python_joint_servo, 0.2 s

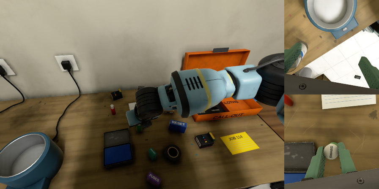R joints 119 24 -107 109 65 -69 79, 506 -47 865, 36 9 -93, 23 -97 -1, 25. L joints 144 83 -93 129 108 -106 -1, 341 379 1051, 0 0 -100, -76 -65 0, 110. Torso joints 405. Base. Head -9 43. Camera 196 -12 1315, 72 -11 -68, -15 -99 0
right.servo_j([2.083, 0.413, -1.862, 1.909, 1.130, -1.199, 1.387])
right.gripper.move(0.025)
left.servo_j([2.513, 1.454, -1.631, 2.259, 1.880, -1.854, -0.011])
left.gripper.move(0.110)
torso.move(0.405)
base.move(0.000, 0.000, 0.000)
head.move(-0.151, 0.751)

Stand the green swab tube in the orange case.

right.servo_j([2.099, 0.420, -1.849, 1.916, 1.151, -1.210, 1.377])
right.gripper.move(0.023)
